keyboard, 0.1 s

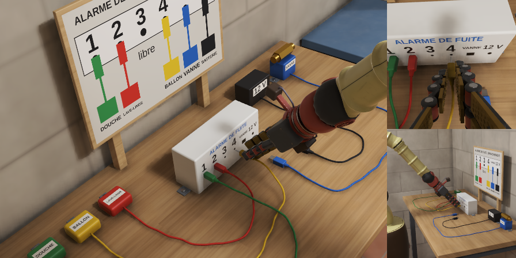R 62 737 840, -50 74 45, 67 0 75, 12. Camera 803, -6 62 78, 100 9 0

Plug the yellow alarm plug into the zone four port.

> a2 w2 x12
